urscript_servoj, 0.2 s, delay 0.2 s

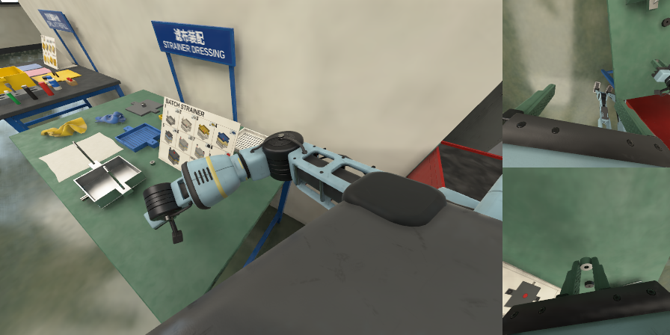R joints 94 8 -98 87 -130 71 -105, 528 39 57, 43 9 -90, -21 98 0, 21. L joints 1 128 26 104 125 -84 27, 422 387 376, 0 0 -100, 0 -100 0, 110. Torso joints 463. Base. Head -32 46. Camera 147 -42 581, 59 -36 -72, -52 -85 0
servoj([1.6408, 0.1469, -1.7098, 1.5173, -2.2751, 1.2456, -1.8286]) # right
rq_move(206) # right
servoj([0.0149, 2.2324, 0.4611, 1.8187, 2.1881, -1.4741, 0.4791]) # left
rq_move(0) # left
set_torso([0.463])
set_base([0.000, 0.000, 0.0000])
set_head([-0.5510, 0.7996])

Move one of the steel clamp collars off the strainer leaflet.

servoj([1.6004, 0.0595, -1.7240, 1.3300, -2.2815, 1.1641, -1.8900]) # right
rq_move(222) # right
set_base([0.000, 0.000, 0.0001])
